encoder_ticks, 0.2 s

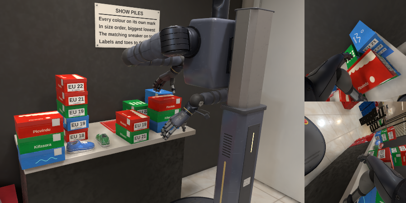R joints 24 34 -87 119 9 -51 -12, 274 9 25, 40 -4 -91, -9 99 -9, 96, tips 15 -25 115, 21 119 116, 4 120 117, -13 120 113, -27 112 96. L joints 76 3 -94 104 45 -108 93, 439 -46 224, -7 26 -96, -100 -3 7, 96, tips 15 26 116, 21 -118 116, 5 -120 117, -13 -120 114, -28 -116 93. Torso joints 655. Base. Camera -664 855 508, 78 -57 -23, -58 -81 4
2318,2430,1059,3399,2147,1465,1912,96,15,-25,115,21,119,116,4,120,117,-13,120,113,-27,112,96,2915,2082,977,3227,2558,818,3106,96,15,26,116,21,-118,116,5,-120,117,-13,-120,114,-28,-116,93,655,0,0,2048

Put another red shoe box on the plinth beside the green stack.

2318,2430,1059,3399,2147,1465,1912,95,15,-25,115,21,119,116,4,120,117,-13,120,113,-28,115,94,2894,2082,958,3213,2534,837,3110,96,15,24,116,21,-115,118,4,-115,120,-13,-115,117,-28,-112,96,655,0,0,2048
